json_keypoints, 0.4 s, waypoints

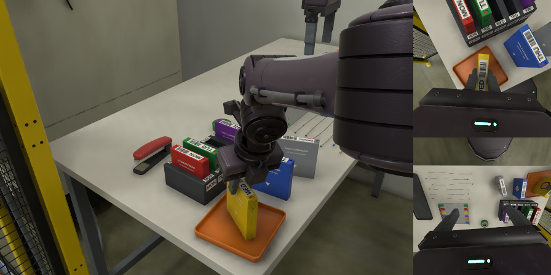R 495 -130 312, 0 0 -100, 0 100 0, 110. L 512 207 105, 30 -22 -93, -59 -81 0, 22. Camera 239 697 550, 50 -70 -51, -82 -56 -4
{"right": {"points": [494.8, -130.0, 432.2, 494.5, -195.2, 312.3, 494.6, -65.2, 312.1]}, "left": {"points": [475.2, 233.2, 216.6, 499.6, 190.1, 105.4, 524.0, 223.8, 105.4]}}

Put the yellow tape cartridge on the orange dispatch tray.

{"right": {"points": [494.6, -130.1, 432.1, 494.4, -195.2, 312.2, 494.5, -65.2, 312.1]}, "left": {"points": [475.8, 233.3, 209.4, 492.8, 179.5, 98.2, 532.4, 234.3, 98.3]}}
